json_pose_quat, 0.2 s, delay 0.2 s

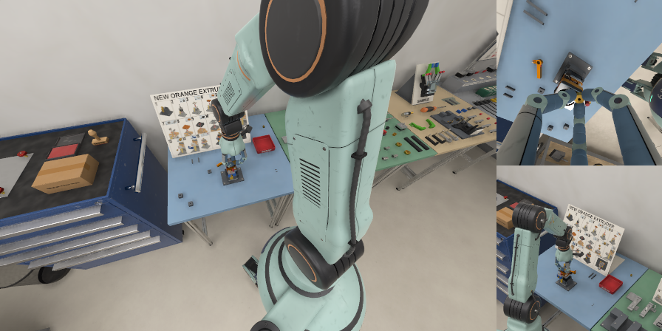R 375 -45 136, 1 0 -100, -93 37 -1, 10, tips 0 -13 145, 12 6 146, -11 7 145. Base. Camera 28 164 678, 45 -36 -82, -63 -77 0
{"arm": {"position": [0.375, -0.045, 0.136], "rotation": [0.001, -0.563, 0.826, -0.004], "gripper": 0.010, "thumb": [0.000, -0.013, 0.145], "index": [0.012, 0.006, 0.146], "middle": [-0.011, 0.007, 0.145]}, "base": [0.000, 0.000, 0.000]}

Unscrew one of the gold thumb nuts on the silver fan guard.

{"arm": {"position": [0.376, -0.046, 0.136], "rotation": [0.001, -0.568, 0.823, -0.002], "gripper": 0.016, "thumb": [0.000, -0.017, 0.145], "index": [0.015, 0.008, 0.146], "middle": [-0.014, 0.008, 0.145]}}
